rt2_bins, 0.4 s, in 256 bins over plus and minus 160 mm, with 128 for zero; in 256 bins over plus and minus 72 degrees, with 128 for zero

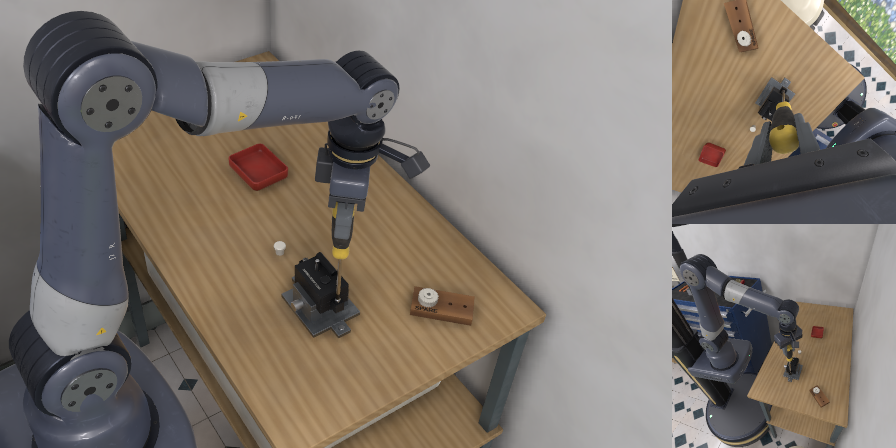R 458 -17 236, -4 5 -100, -69 -73 -1, 31. Base. Camera -57 -607 997, 46 54 -70, 78 -62 4

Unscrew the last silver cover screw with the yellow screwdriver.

0 129 128 134 128 128 106 205 128 128 128
